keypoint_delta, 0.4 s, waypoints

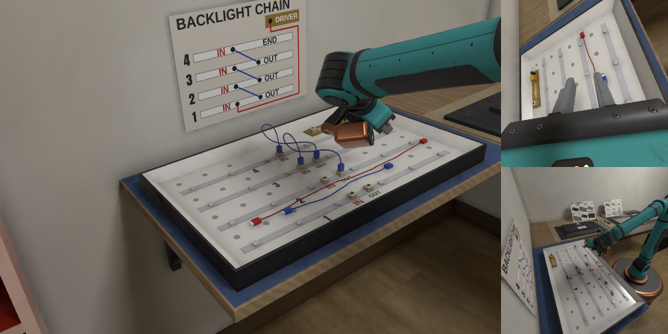R 264 414 916, 50 66 55, 50 30 -81, 31. Camera 554, -3 48 88, 100 7 0

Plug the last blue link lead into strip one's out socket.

R507580515523511475531481475
